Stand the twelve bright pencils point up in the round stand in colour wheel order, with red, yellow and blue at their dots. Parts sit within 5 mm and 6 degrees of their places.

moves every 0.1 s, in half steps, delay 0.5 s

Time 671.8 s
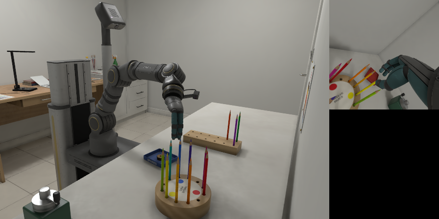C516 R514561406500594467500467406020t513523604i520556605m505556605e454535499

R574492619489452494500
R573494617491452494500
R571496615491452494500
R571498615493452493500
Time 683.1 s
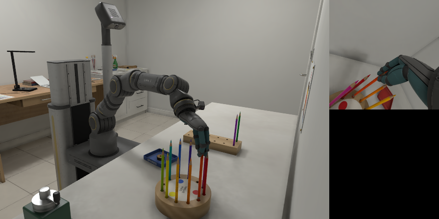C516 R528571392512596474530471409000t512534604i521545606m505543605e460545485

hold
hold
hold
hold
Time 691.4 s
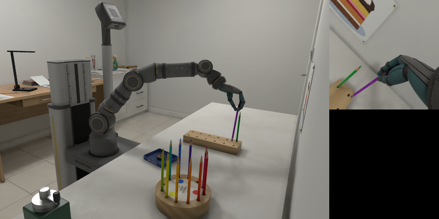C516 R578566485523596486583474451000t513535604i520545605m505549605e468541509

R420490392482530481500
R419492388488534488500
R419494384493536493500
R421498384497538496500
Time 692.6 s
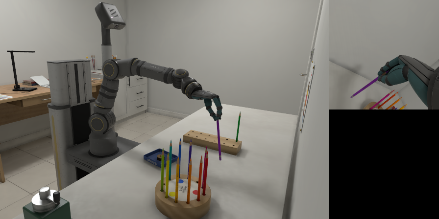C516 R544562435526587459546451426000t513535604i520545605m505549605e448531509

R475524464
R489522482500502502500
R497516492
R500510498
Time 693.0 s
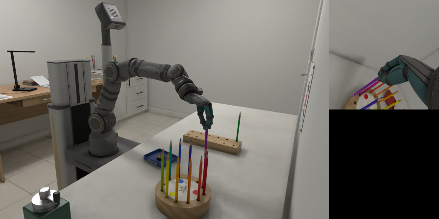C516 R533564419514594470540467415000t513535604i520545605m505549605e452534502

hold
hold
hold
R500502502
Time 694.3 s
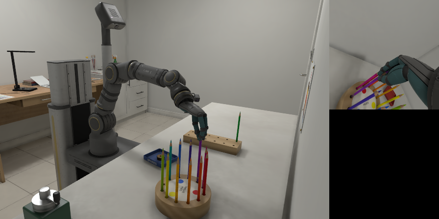C516 R530570415513595471539468414000t513535604i520545605m505549605e452534501

R500502498
hold
hold
R500500500
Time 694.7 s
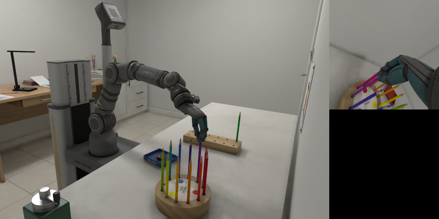C516 R530571415513595471539468414000t513535604i520545605m505549605e452534501

R500502500
R499514496
R499528494
R499538492
R499540492
R499528494
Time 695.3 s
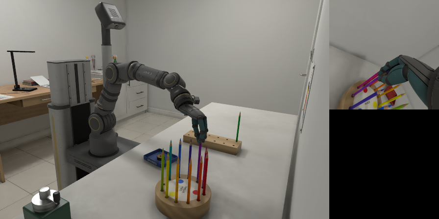C516 R530572415513595471539469414000t513535604i520545605m505549605e452534501

hold
hold
hold
hold
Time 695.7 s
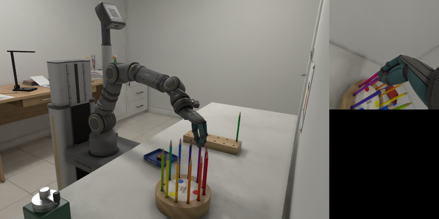C516 R530576414513595471539468414000t513535604i520545605m505549605e453535501

R501500496t500501499i499500500m500499499
R501500494t500496500i500504500m500502500
R503500491t500490500i501509500m500505500
R503498491t500488500i501510500m500506500
R503494493t500491500
R502488498
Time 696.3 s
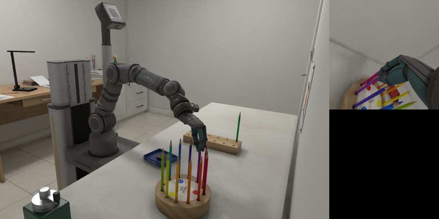C516 R530578414513595471539468414000t513535604i520545605m505549605e453535501

R500470502
R499450506
R510428523500498498500
R523418541497496496500
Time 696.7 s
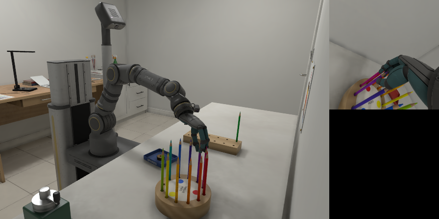C516 R531578413513595471539469414017t512525604i521555605m505555605e454535500

R545422569491490494500
R559434595486484490500
R570452611481476487500
R576464621479472485500
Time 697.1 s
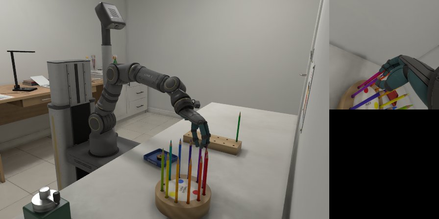C516 R531572414513595471539468414020t513523604i521556605m505556605e453535501

R579476624481468485500
R579484626483466487500
R579488624486464488500
R579492624488462490500
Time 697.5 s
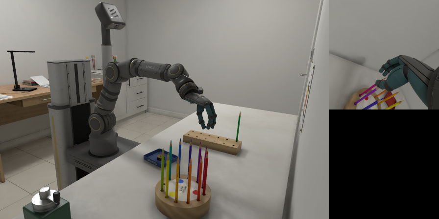C516 R539561426519592466544461419020t513523604i521556605m505556605e451533505

R581496624492462491500
R581498624492462491500
R583502624495462495500
R580504622498464498500
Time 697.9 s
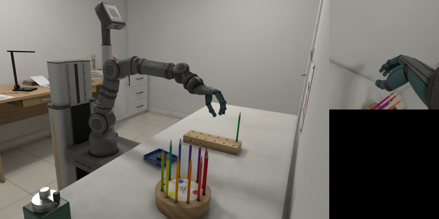C516 R552557446533587462554450432020t513523604i521556605m505556605e448531510

R582506622501466504500
R582510620503470508500
R579516616503474508500
R574524609503480506500
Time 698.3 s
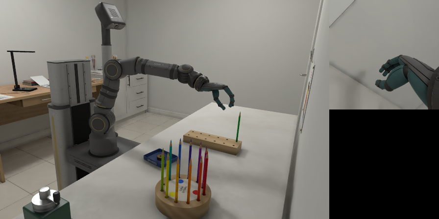C516 R565557466544583466564445447020t513523604i521556605m505556605e450532513

R558530587
R541534562
R524530534
R511524514
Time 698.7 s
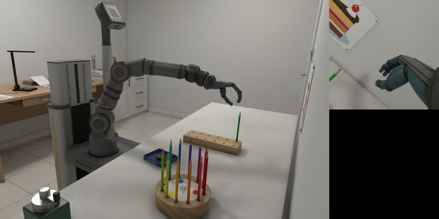C516 R578558486546585474574447458020t513523604i521556605m505556605e457535514

R503518504
R500510498
R500506498
hold
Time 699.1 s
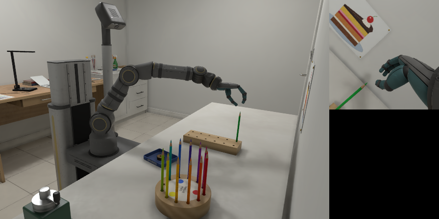C516 R586563498546586477576448462020t513523604i521556605m505556605e464538516

hold
hold
R498514500t500502500i499498500m500498500
R498532500t500504500i499496500m500496500e499500496
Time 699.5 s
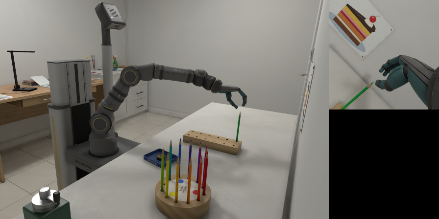C516 R586565499547585477576448462020t513523604i521556605m505556605e465539517

R498550500m500496500e502502500
R498560500t500503500i500496500m500496500
R498556500t500503500i500496500m500496500
R498548500i500496500m500495500
R500532498t500503500i500496500
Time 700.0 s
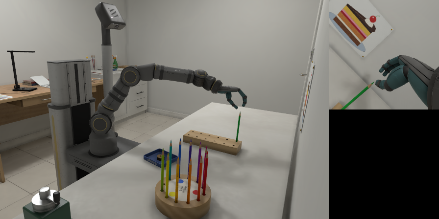C516 R586567499547585477576448462018t513524604i520555605m505555605e465539517

hold
R500506498t500503500
Rt500501500
hold
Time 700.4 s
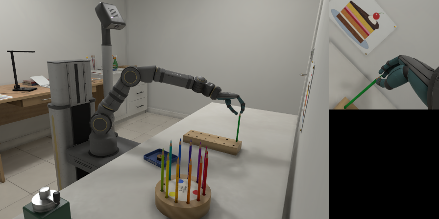C516 R586575499547585477576448462009t513528604i520550605m505549605e465539518

Rm500498500
Rt500502499i500498499m500498499
Rt500504499m500497499
Ri499498499
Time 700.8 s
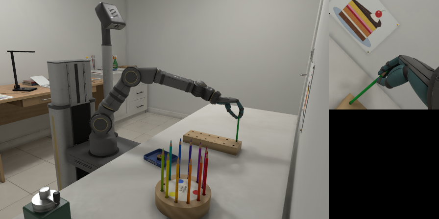C516 R586578499547585477576448462004t513530604i520547605m505547605e465539518

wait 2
R501484496506500513500i500498500
R503470495513500526500
R505452495519500539500
R506444497522498543500
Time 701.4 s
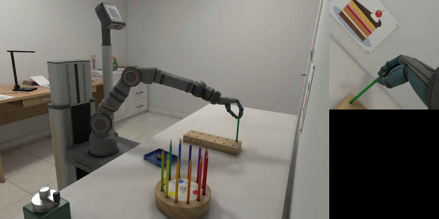C516 R586579499547585477576448462002t513531604i520546605m505545605e465539518

R502442500520496535500
R500448500514496522500
R498462498
hold
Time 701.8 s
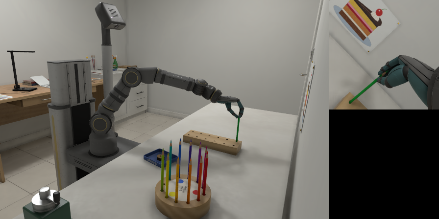C516 R586576499540589480580455460001t513532604i520546605m505545605e468541515

hold
R500496498
R500498498500500500500
hold
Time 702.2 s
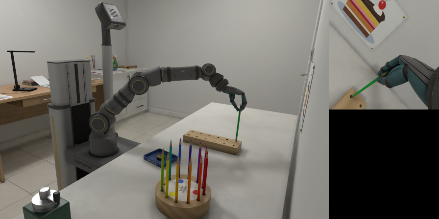C516 R587568499523597489587474457001t513532604i520546605m505545605e476548511

hold
R490496492
R480492479
R459488461499502496500
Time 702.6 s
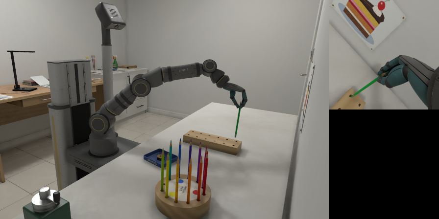C516 R586566499522597489587475457001t513532604i520546605m505545605e476549511

R439484442497504492500
R416482425491508485500
R398484414488510480500
R387486410485512474500
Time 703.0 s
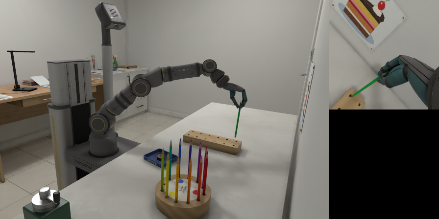C516 R586566498522597489587475457001t513532604i520546605m505545605e475548511

R382490407485514474500
R380492409488516476500
R382494409488518480500
R384494409492518487500
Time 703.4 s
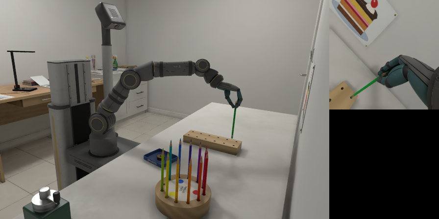C516 R575563488529595485584468455001t513532604i520546605m505545605e461537509

R384496407495518493500
R386496406497518496500
R386496406500520498500
R388496406500520500500
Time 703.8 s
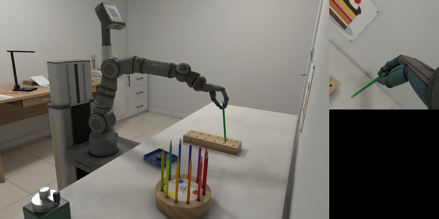C516 R557561473540588475574453452001t513532604i520546605m505545605e441530513

R390496404502520502500
R391496401505518505500
R393496401510518508500
R397498398515516514500
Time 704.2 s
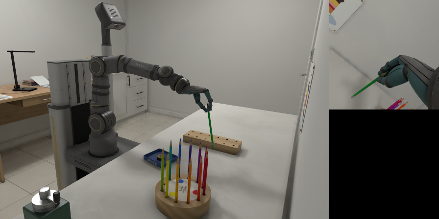C516 R539560458541586469567449446001t513532604i520546605m505545605e429528516

R400500394519516517500
R405504389522514521500
R412508383522512521500
R431514384519510517500
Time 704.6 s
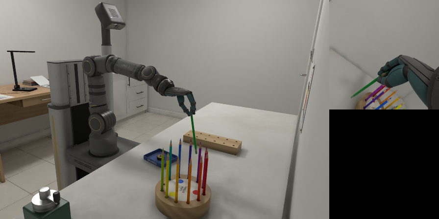C516 R522560443536587467562451439001t513532604i520546605m505545605e422529516

R456520390514508512500
R487526415
R510530441
R515528467
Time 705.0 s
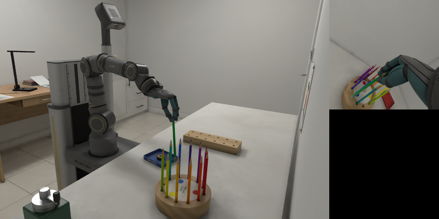C516 R506561426525594475561465429001t513532604i520546605m505545605e423529512

R511524484
R505516495
R502512500
hold
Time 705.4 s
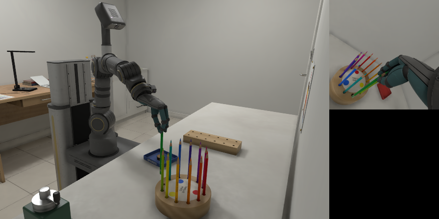C516 R501564411519596480560473425001t513532604i520546605m505545605e438530507

hold
hold
hold
hold
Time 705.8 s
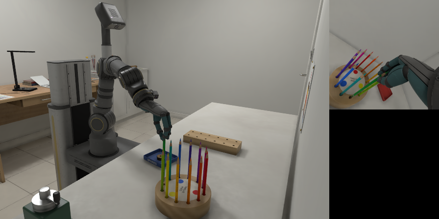C516 R503568409519596480560472425001t513532604i520546605m505545605e441530507

hold
R502500500
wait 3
R502504498
R504508497
R504510497
R502510500
R500512500
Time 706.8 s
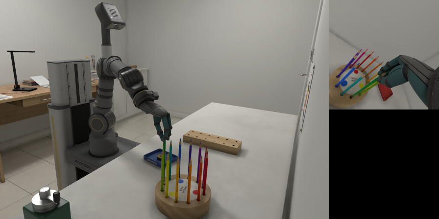C516 R503568410519596480560472425001t513532604i520546605m505545605e441530507

R500514500
R500524500
R498536500
R498542500
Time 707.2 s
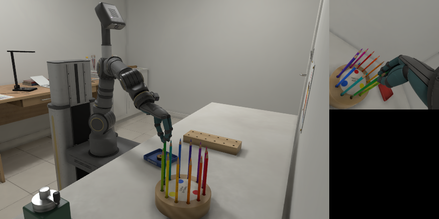C516 R503569409519596480560472425001t513532604i520546605m505545605e441530507

R498540498
R498528498
hold
R500506500
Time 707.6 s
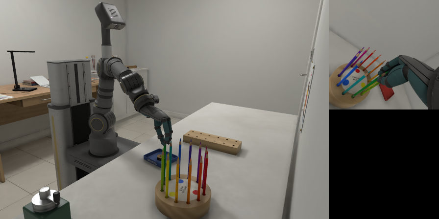C516 R503573410519596480560472425001t513532604i520546605m505545605e441530506

hold
hold
hold
R502500498t500501500
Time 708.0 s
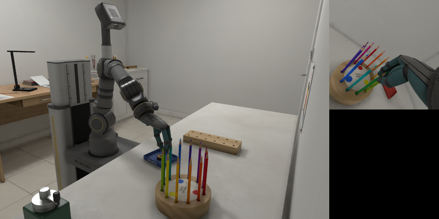C516 R503578409519596480560472425001t513532604i520546605m505545605e441530506

R503500495i500499500m500499500
R505500493t500499500i500501500m500501500
R505498493t500499500i500502500m500502500
R503494493t500498500i500503500m500503500
R501486496t500497500i500503500m500503500
R498470500t500494500i500507500m500507500
